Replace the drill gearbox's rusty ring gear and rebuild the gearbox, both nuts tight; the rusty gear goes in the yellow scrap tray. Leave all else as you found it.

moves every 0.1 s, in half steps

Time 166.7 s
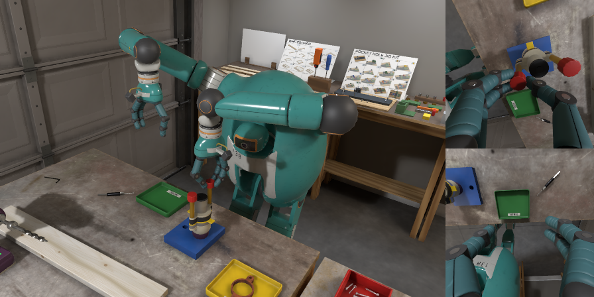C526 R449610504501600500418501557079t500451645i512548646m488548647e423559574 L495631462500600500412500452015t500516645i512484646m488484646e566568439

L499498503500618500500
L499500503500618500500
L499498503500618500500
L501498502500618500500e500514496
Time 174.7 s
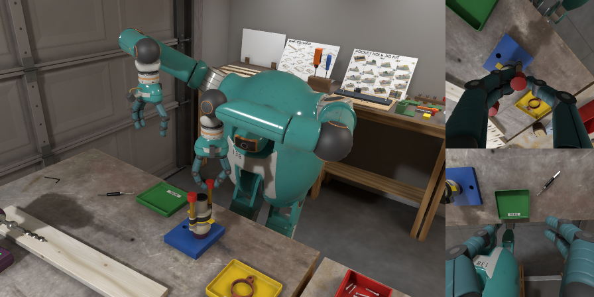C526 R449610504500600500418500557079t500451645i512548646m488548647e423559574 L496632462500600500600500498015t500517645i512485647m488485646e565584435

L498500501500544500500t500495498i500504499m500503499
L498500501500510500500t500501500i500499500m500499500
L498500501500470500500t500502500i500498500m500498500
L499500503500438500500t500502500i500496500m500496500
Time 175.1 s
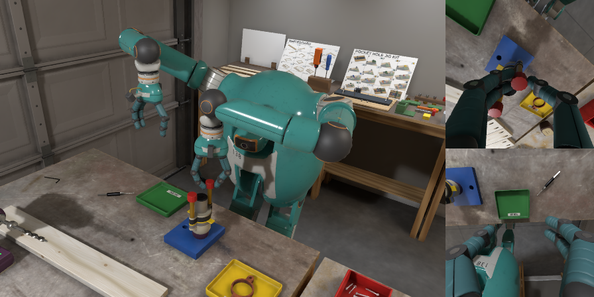C526 R449610504500600500418501557079t500451645i512548646m488548647e423559574 L496632462500600500600500502019t500520646i512483647m488483646e565584435

L499500503500410500500t500503500i500495500m500495500e502484503
L500500500500392500500t500505499i500494500m500494500
L500500500500384500500t500504499m500496500
L501502502502382499500t500502500
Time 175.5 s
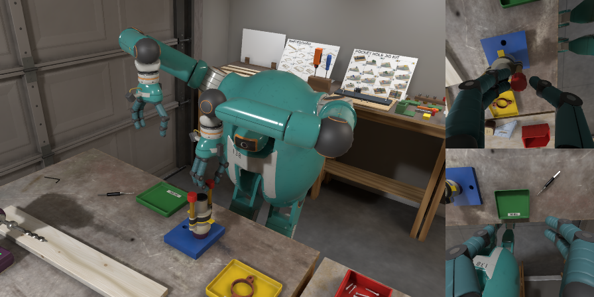C526 R449610504501600500418501557079t500451645i512548646m488548647e423559574 L496632463500600500568500574030t500524645i512477647m488477646e566581436

L498500501500382500500
L497498499500382500500e499480503
L498498501500382500500
L498500501500382500500
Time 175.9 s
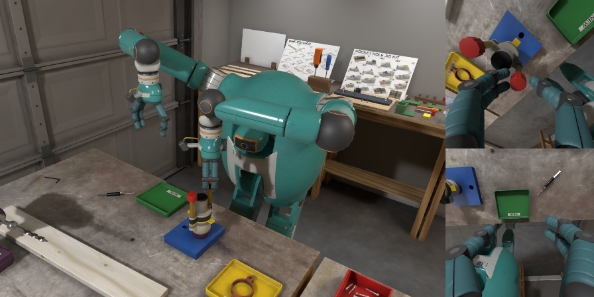C526 R449610504501600500418501557079t500451645i512548646m488548647e422559573 L495632463500600500485500599030t500524646i512477647m488477646e566578436

L497500499500384500500
L499500498500382500500
L499500498500382500500e501480506
L499500498500384500500
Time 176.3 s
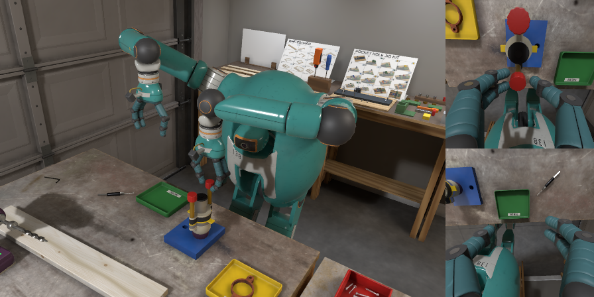C526 R449610504500600500418501557079t500451645i512548646m488548647e423559574 L495631462500600500414500551030t500524646i512477647m488477646e566574437

L499500498500382500500
L499502498500382500500
L501500497499380498500
L501500497500380500500e502476508
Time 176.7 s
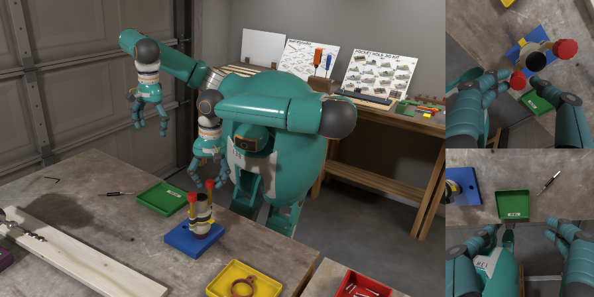C526 R449610504501600500418501557079t500451645i512548646m488548647e423559574 L495632462500600500406500465030t500524646i512477647m488477646e566571438

L501498497500382500500
L502498499500382500500
L502502499500384500500
L502500499500384500500
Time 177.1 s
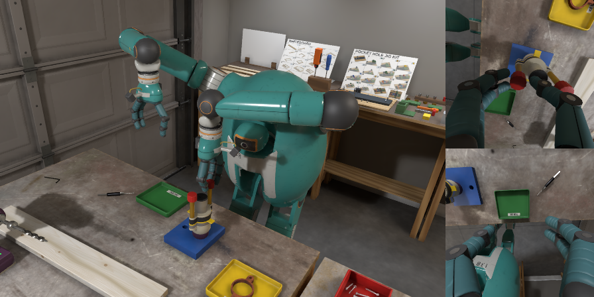C526 R449610504501600500418501557079t500451645i512548646m488548647e423559574 L495632462500600500458500409030t500524646i512477647m488477646e567566440

L503500501500382500500e501472511
L503500501500382500500
L503500501500382500500
L503498501500386500500t500495500i500505500m500504500
